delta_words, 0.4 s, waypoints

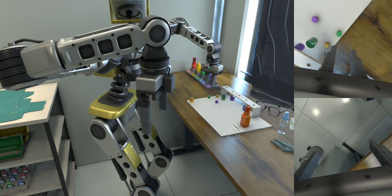R 12 282 471, 0 100 0, 38 0 92, 110. L 348 484 1149, 0 100 1, -65 0 76, 29. Base. Camera 569, -2 44 90, 100 3 0

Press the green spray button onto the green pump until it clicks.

R right 0 L left 6 down 7 near 26 ccw 2 B500500500
